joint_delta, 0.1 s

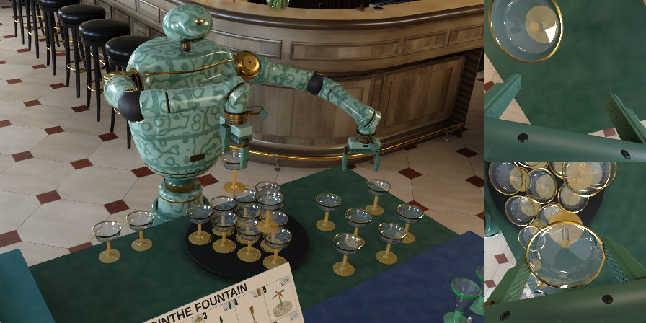R joints 109 18 -88 87 141 -118 19, 493 -53 375, 0 0 -100, 100 1 0, 89. L joints 44 71 -43 80 107 -101 3, 435 548 153, -3 2 -100, -52 -86 0, 110. Torso joints 327. Base. Camera 1718 -819 1136, -74 48 -47, 53 85 3

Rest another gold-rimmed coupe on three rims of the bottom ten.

R501498500499501499501495 L500499500497500500497500 B500525474
